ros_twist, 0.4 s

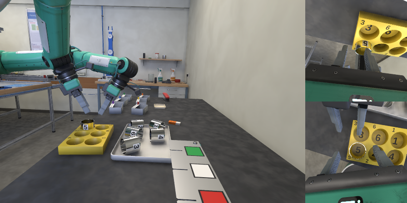R 454 -161 117, 41 -7 -91, -17 -98 0, 79. L 521 -165 97, -43 24 -87, -49 -87 0, 40. Camera 322 -829 285, 55 81 -21, 83 -56 4

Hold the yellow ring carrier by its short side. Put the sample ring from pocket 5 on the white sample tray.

right_twist: {linear: {x: -0.001, y: 0.003, z: -0.010}, angular: {x: 0.00, y: -0.03, z: -0.01}}
right_gripper: {position: 0.079}
left_twist: {linear: {x: -0.002, y: 0.000, z: -0.008}, angular: {x: 0.01, y: 0.02, z: -0.02}}
left_gripper: {position: 0.040}
